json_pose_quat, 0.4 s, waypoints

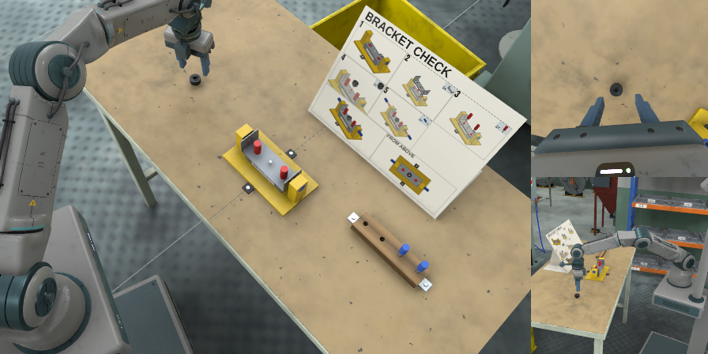R 564 438 75, 2 1 -100, 65 -76 0, 56. Base. Camera 341 -366 1013, 23 41 -88, 89 -46 2
{"arm": {"position": [0.564, 0.438, 0.075], "rotation": [0.001, -0.938, -0.348, -0.009], "gripper": 0.056}, "base": [0.000, 0.000, 0.000]}

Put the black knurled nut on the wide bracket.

{"arm": {"position": [0.561, 0.446, 0.023], "rotation": [0.002, -0.936, -0.351, 0.000]}}
